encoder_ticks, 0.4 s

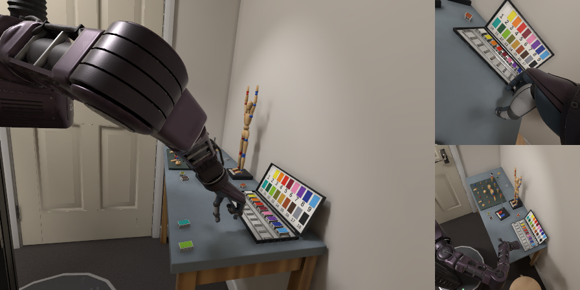R joints 84 67 -117 113 30 -49 85, 475 -286 42, 1 0 -100, 99 -15 1, 25, tips 13 13 104, 13 65 105, 5 36 62, -8 34 55, -18 33 50. Torso joints 590. Base. Camera 177 -667 345, 52 83 -22, 86 -50 12
3004,2812,714,3330,2388,1489,3014,25,13,13,104,13,65,105,5,36,62,-8,34,55,-18,33,50,590,0,0,2048

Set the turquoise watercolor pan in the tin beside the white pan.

2942,2848,690,3534,2231,1373,3118,25,13,13,104,12,65,105,5,36,62,-9,34,54,-18,33,49,592,0,0,2048
